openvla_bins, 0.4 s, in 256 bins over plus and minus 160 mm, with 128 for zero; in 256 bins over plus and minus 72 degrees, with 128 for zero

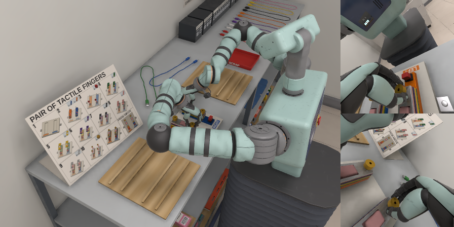R 72 -41 1419, -2 73 68, -97 -18 17, 16, tips 13 24 104, 18 54 106, 3 53 105. L 93 47 1324, -1 74 68, -100 0 -1, 16, tips 14 -25 104, 18 -53 105, 3 -54 105. Base. Camera 1847, 1 -74 -68

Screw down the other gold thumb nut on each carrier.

128 128 129 128 119 119 67 127 122 129 128 133 129 127 132 128 128 129 127 128 118 120 66 129 133 129 128 122 129 128 124 129 128 128 128
